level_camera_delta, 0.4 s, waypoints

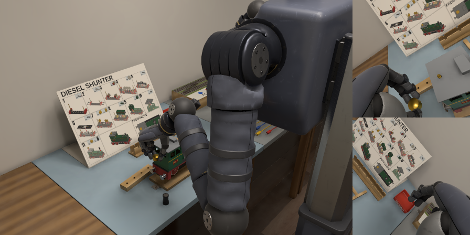R 184 442 1260, 0 100 0, -93 0 37, 78, tips 15 0 124, 24 93 126, 7 93 126, -10 40 66, -21 39 59. L -62 619 888, 0 100 0, 83 0 -55, 14, tips 15 -31 124, 23 -60 125, 6 -60 125, -10 -43 56, -22 -42 51. Base. Camera 774, 0 48 88, 100 0 0

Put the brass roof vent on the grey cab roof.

R499500500500500500501t500499500i500500500m500500500r500500499l500500500 L520465560500492499486t500489497i499506498m501505498r500500500l500500500 B500500500
